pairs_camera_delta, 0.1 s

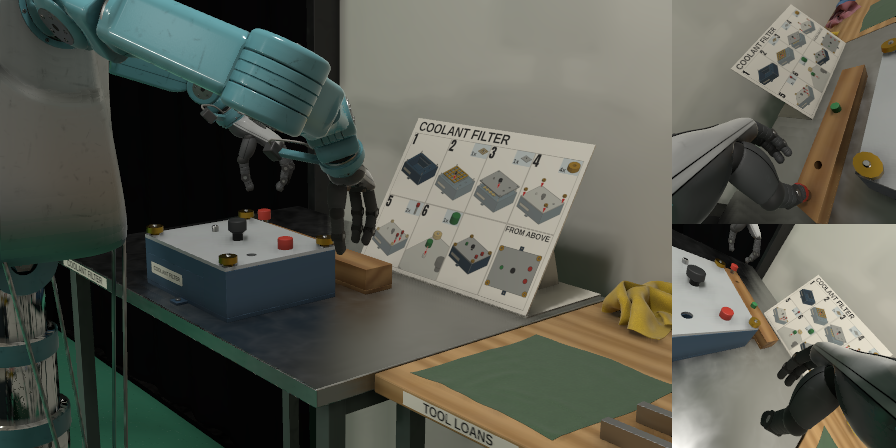R 22 24 1416, 0 97 24, 47 -21 86, 49, tips 16 15 124, 23 79 125, 6 79 125. L -139 -79 1862, 0 97 24, -99 3 -13, 43, tips 15 -18 124, 24 -76 126, 7 -76 126. Base. Camera 511, 0 -97 -24

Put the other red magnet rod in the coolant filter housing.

R: position x=+0 y=+0 z=+0 grip=-1 thumb thumb_x=+1 thumb_y=+0 thumb_z=+0 index index_x=+0 index_y=+0 index_z=+0 middle middle_x=+0 middle_y=+0 middle_z=+0 | L: position x=-4 y=+9 z=+21 rotation rx=+0.1 ry=-0.1 rz=+0.0 grip=+1 thumb thumb_x=+0 thumb_y=+0 thumb_z=+0 index index_x=+0 index_y=+0 index_z=+0 middle middle_x=+0 middle_y=-1 middle_z=+0
